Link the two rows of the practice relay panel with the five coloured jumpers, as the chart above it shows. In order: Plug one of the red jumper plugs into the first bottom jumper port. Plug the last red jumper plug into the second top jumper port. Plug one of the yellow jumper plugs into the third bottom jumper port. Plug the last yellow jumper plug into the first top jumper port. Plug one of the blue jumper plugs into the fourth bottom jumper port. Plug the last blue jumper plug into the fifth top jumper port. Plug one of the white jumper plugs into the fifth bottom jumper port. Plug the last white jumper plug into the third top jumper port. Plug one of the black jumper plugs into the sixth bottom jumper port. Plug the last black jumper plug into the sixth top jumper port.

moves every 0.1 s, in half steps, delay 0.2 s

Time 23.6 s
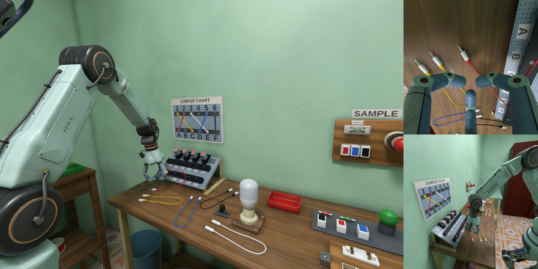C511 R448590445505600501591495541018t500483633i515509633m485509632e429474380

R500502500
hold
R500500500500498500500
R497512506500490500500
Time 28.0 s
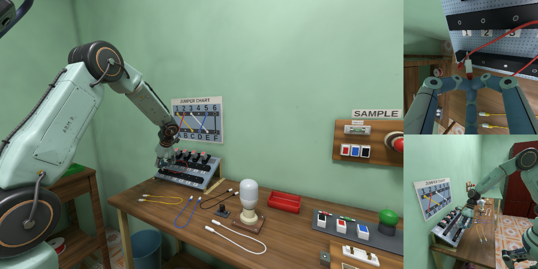C511 R450576466472584547531554422000t500495632i507503633m496504633e435472375

R506484532498548544500
R507488534496546545500
R507494531496544545500
R505500527496540543500
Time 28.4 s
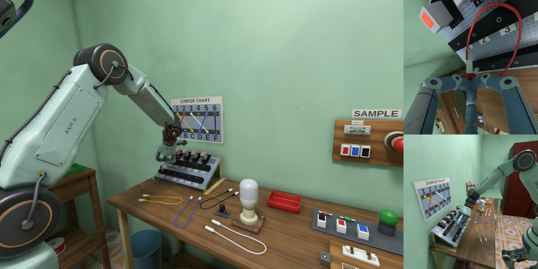C511 R451572474465573558476553419000t500495632i507503633m496504633e438475377

R507504520496534540500
R505508513496524531500t500519483i474486472m523485473
R505508507498516520500t500515487i478488478m519487479
Rt500512491i482490485m515490485
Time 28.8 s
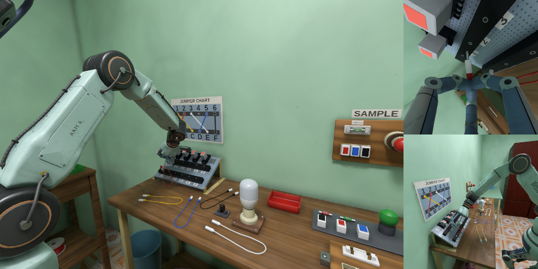C511 R452572479461565565445540427000t500495632i507503633m496504633e441478380

Rt500510493i485492488m512491489
hold
Rm512491488
hold
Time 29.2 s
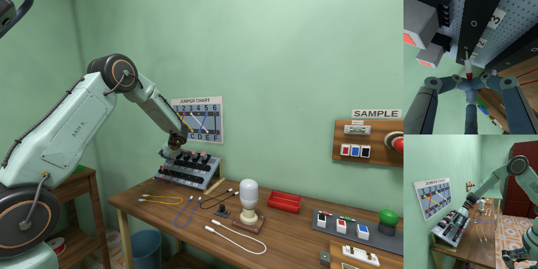C511 R452573480460563567439536430000t500494633i507503634m496504633e441479380

Rt500511492i484492487m513491488
Ri483491486m514491487
R504502501t500512491i483491485m514490486
R507504501i482491485
R503506503t500512490i482491484m515490485
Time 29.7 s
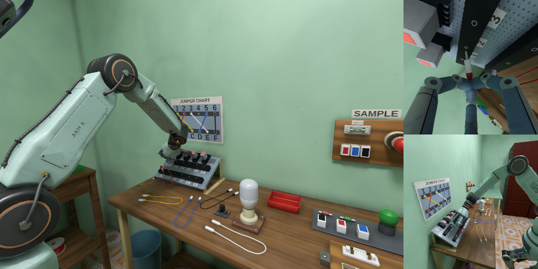C511 R452573480460563566439536429000t500494633i507503634m496504633e442479381

R496506507t500513490i481490483m516490484
R493506510m516489484
R493508510
R493508507m516489483
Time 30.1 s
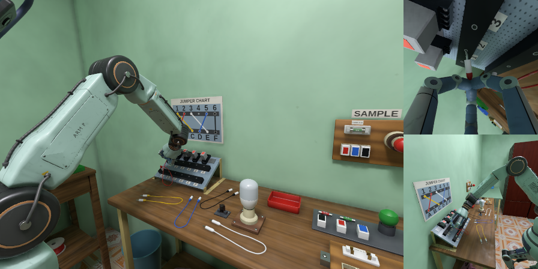C511 R452574481460563566439536429000t500494633i507503634m496504633e442480382

R493508507t500512491i482491485m515490486
R499506507t500510492i484492487m513491488
hold
R506498500
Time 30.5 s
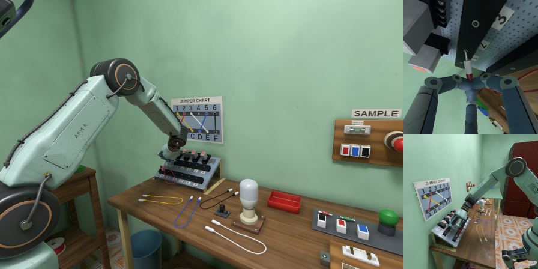C511 R451576483460563566439536429000t500494633i507503634m496504633e442481383

R507492498499502499500
R510488498498502496500
R511486497498502496500t500512490i482491484m515490485
R514488497497502497500t500510492i484492487m513491488
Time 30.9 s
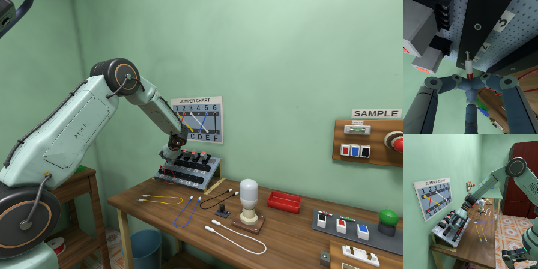C511 R452575482462564566439536430000t500494633i507503634m496504633e442480382

R515488498497502497500
R517490499498502496500t500511491i483491485m514491486
R517492499498502496500t500513489i481490482m516489483
R518494501497504497500t500515487i478489479m519488480
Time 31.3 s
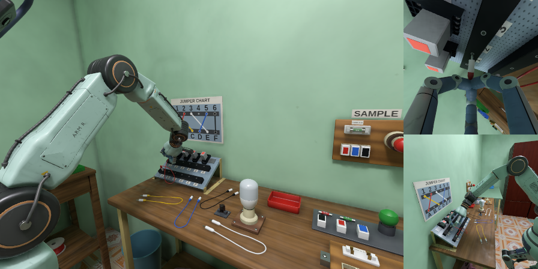C511 R456572482465566566439537430000t500494633i507503634m496504633e441479381

R517498502497504497500t500517485i476487476m521487477
R510500501t500518484i475486473m522486474
R504502501t500520482i473485470m524484471
hold
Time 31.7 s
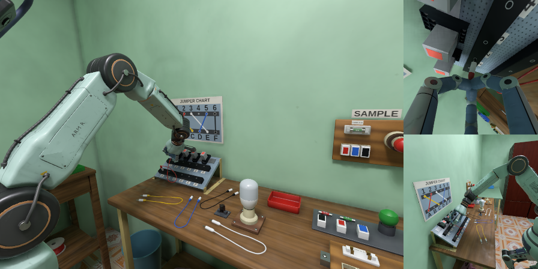C511 R459571481467568565438537431000t500495633i507503633m496504633e442479380

hold
R502506504
R503512506
R503516508
